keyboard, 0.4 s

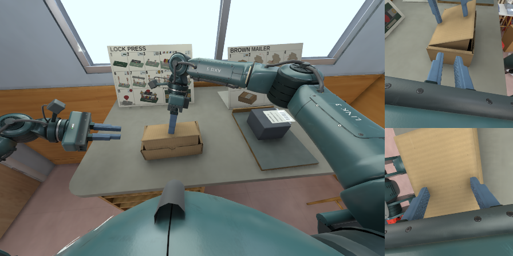R -77 339 342, -21 91 -36, -11 34 93, 74. L -253 318 287, 85 42 31, 23 24 -94, 20. Base. Head -7 46. Camera 436, 0 72 70, 100 0 0

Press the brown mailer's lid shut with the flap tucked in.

L> a1 r4 s1 k11 q3
